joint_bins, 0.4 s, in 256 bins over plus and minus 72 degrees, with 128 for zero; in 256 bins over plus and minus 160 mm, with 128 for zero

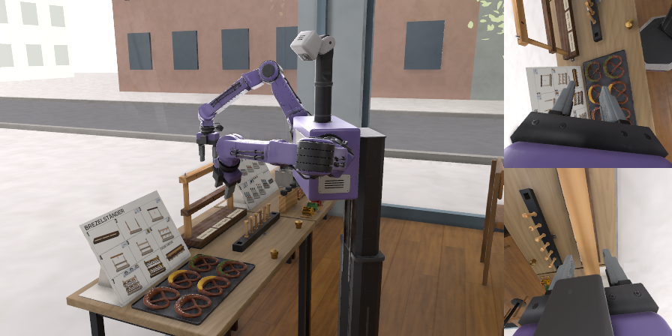R joints 159 21 -15 101 0 -63 -57, 470 -429 336, 0 0 -100, 88 -48 0, 56. L joints 126 68 60 131 101 59 -108, 411 114 354, 13 -58 -81, -53 65 -55, 46. Torso joints 826. Base. Camera 425 1576 792, -7 -97 -24, -100 8 -1

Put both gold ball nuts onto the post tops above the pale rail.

129 128 128 128 128 128 128 151 128 128 128 128 128 128 128 126 128 128 128 128
